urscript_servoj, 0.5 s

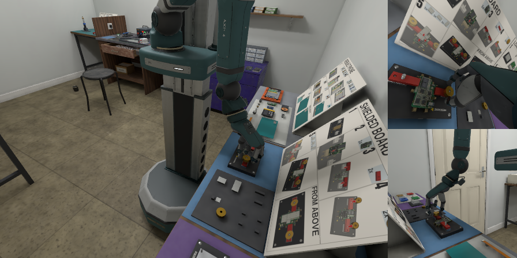R joints -64 49 125 -33 0, 250 430 47, 1 1 -100, 43 90 2, 15, tips 7 25 125, 24 67 125, 6 44 69. Torso joints 768. Base. Camera 742 462 483, -73 -35 -58, -46 89 4
servoj([-1.1240, 0.8607, 2.1854, -0.5687, -0.0069])
rq_move(215)
set_thumb([0.007, 0.025, 0.125])
set_index([0.024, 0.067, 0.125])
set_middle([0.006, 0.044, 0.069])
set_torso([0.768])
set_base([0.000, 0.000, 0.0000])

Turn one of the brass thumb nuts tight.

rq_move(255)
set_thumb([0.009, 0.042, 0.124])
set_index([0.025, 0.049, 0.122])
set_base([0.000, 0.000, -0.0002])
